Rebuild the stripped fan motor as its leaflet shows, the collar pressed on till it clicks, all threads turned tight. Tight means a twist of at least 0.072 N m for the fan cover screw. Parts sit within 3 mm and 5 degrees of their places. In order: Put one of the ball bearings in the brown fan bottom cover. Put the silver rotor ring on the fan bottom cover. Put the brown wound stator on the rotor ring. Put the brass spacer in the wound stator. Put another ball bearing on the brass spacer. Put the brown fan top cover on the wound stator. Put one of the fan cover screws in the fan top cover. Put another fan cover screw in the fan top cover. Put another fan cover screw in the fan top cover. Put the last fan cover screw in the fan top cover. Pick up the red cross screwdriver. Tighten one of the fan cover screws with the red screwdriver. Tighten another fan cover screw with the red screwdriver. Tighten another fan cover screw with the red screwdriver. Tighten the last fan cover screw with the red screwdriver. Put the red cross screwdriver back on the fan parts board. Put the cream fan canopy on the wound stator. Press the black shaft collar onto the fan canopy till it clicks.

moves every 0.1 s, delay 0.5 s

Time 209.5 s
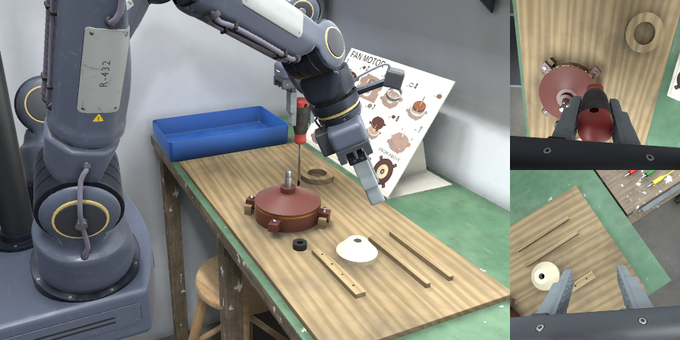C524 R541593428543590496491500400052e462503387 L521597519500600500589500546033e446522535

L499502501500560500500
L499502501500561500500
L499502501500561500500
L499502501500560499500
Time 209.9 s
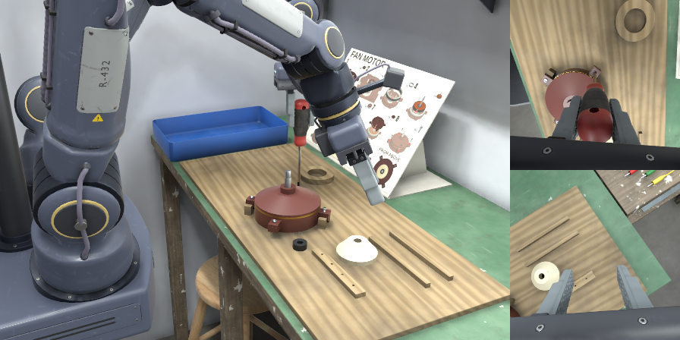C524 R541593428543590497491501400052e462503387 L521598519500600500600500505033e446524537

L499502501500560499500
L499502500500561499500
L500502500500560500500
L500502500500561500500
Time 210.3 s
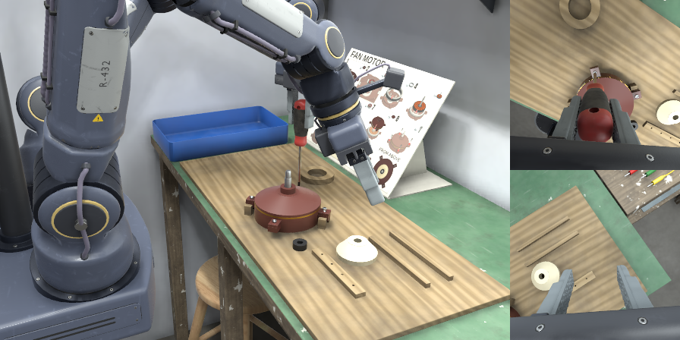C524 R541593428543590497491501400052e462503387 L521598519499600500566501425033e447528541

L499502501499560499500
L499502501499561499500
L500502500500560499500
L500502500500561500500
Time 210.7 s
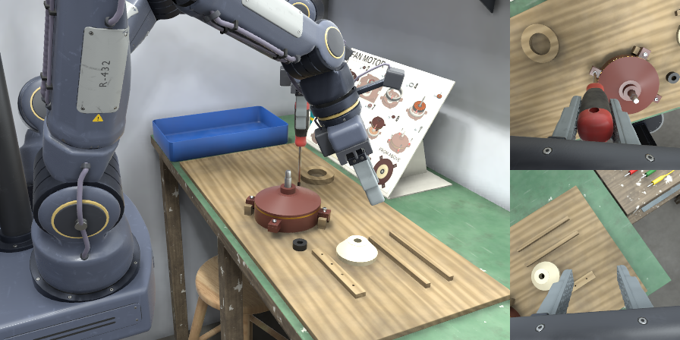C524 R541593428543590497491501400052e462503387 L521598519500600501483500401033e448531545

L500502500500560500500
L499502500499560499500
L499502500499561499500
L499502500499560500500
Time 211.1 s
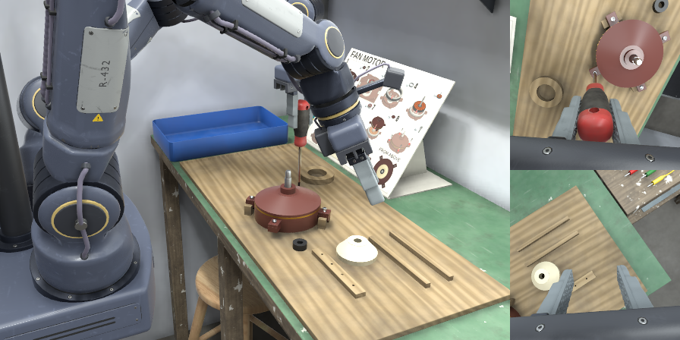C524 R541593428543590496491501400052e462503387 L521598519500600500413500451033e449536549

L500502500500561500500
L499502500500556500500
L499502500499536500500
L499502500499514500500
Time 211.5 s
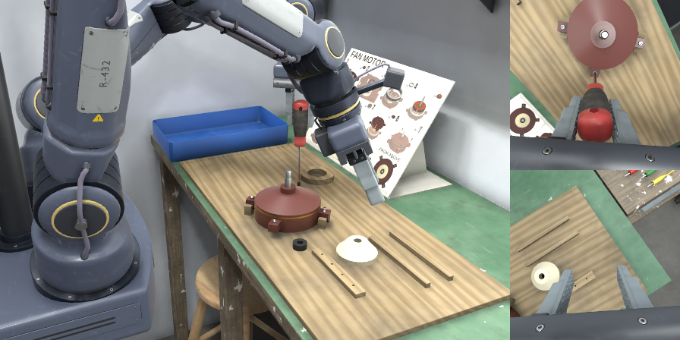C524 R541593428543590496491501400052e462503387 L521598519500600500407500537033e450540551

hold
hold
L499498500
L499495500500497500500
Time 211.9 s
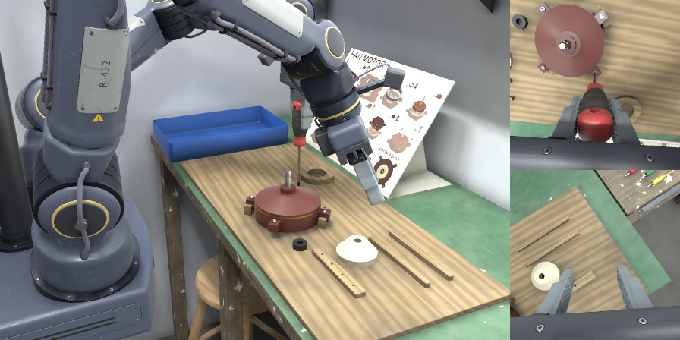C524 R541593428543590496491501400052e462503387 L521598519500600500464500593033e451544553

L499495500500476500500
L498497500500453500500
L499498500500443499500
L499499499499442499500
L499499500499441500500e498494498
